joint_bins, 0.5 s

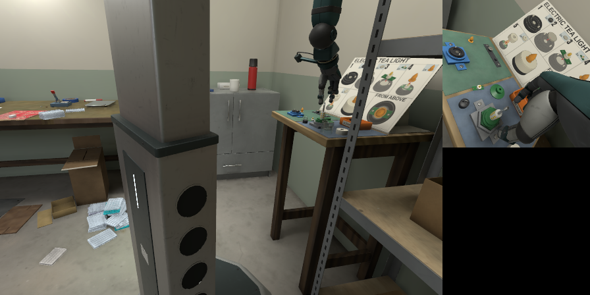R joints 2 75 103 -36 0, 558 -5 908, 1 0 -100, 100 -4 1, 33, tips 15 13 125, 15 80 125, 6 43 74. Torso joints 936. Base. Camera -270 -431 1034, 58 73 -36, 79 -61 2

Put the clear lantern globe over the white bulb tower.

150 140 144 100 128 90 128 128 128 128 128 128 128 128 128 128 128 128 128
